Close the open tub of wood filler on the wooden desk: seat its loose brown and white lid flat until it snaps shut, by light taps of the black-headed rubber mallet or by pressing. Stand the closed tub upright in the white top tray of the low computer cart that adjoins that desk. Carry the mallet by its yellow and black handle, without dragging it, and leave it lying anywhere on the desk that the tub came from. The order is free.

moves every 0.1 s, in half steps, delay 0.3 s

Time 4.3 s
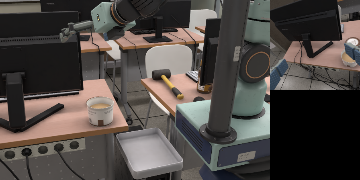C524 R463551471439550562576513564138e577467444

hold
R498500501
R494498505500498500500
R489494514502494499500
R481488525504492498500
R475482535504488498500
R470478547505484497500
R470472555509480496500
R472466565513478494500
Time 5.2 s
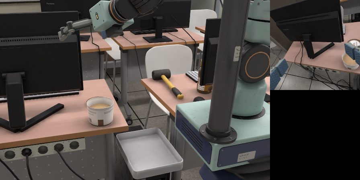C524 R460549474438549560574512566138e577467444

R479460578515476495500e514500497
R488456589520474495500e516500492
R496460589526468489500e511500495
R490476574534460479500e492500497
R490500561538452470500e472500503
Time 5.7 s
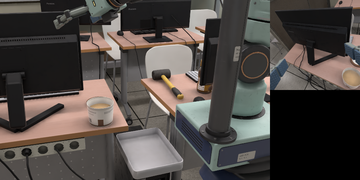C524 R453541491429548552560502580138e580467445

R500522558541446462500
R526538561539446458500
R555554564536446451500
R581568563531446446500
R591586557530444443500
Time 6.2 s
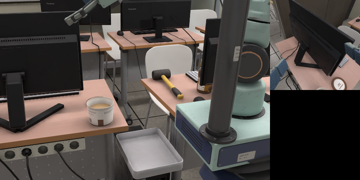C524 R452539511423551537520465592138e576467445

R558610531542436441500
R515628504552426443500e434514542
R495630489554418446500
R497620490548418453500
R496606487540420460500
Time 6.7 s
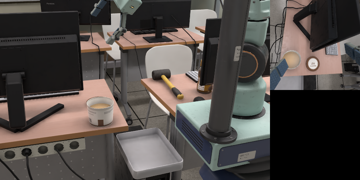C524 R471559526441578520449445567138e565468452

R497596486535424462500
R497582486529430468500
R496572484523436475500
R497560486519446479500
R498550487514456484500
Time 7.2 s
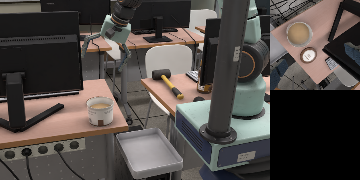C524 R470588523462591519408463494138e548474462

R499536489510466488500
R501524493507478492500
R500512496503490496500
hold
R501500502500500500500
